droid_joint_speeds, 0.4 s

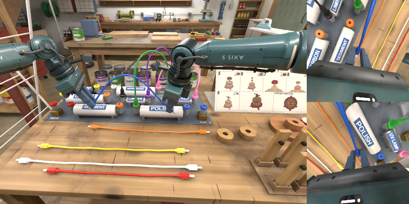R joints 114 19 -110 85 -75 69 -8, 542 -43 105, 24 11 -97, 92 -36 18, 16. L joints 109 51 -104 83 -62 74 -50, 545 242 119, 13 -39 -91, -98 -20 -5, 16. Torso joints 215. Base. Head 2 33. Camera 118 3 403, 84 3 -55, 3 -100 0

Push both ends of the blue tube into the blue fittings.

[0.25, 0.36, -0.21, 0.68, -0.64, -0.58, 1.36, 1.00, -0.34, 0.09, 0.25, 0.47, 0.20, -1.01, 0.42, 1.00, 0.000, 0.000, 0.000, 0.000, 0.00, 0.00]
